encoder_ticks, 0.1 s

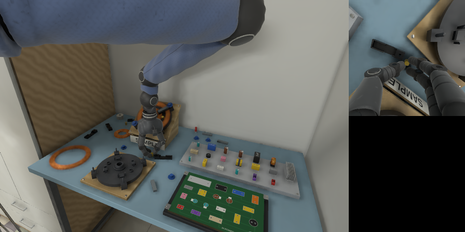R joints 93 32 -123 106 -61 -7 22, 681 -195 24, 0 -1 -100, -77 64 0, 3, tips 0 -15 177, 15 12 178, -15 8 177. Torso joints 850. Base. Camera 87 -697 583, 76 48 -44, 54 -84 1
3101,2409,651,3260,1353,1967,2300,3,0,-15,177,15,12,178,-15,8,177,850,0,0,2048

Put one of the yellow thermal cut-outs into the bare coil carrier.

3104,2410,652,3262,1351,1969,2302,0,0,-9,174,15,7,176,-15,6,176,850,0,0,2048
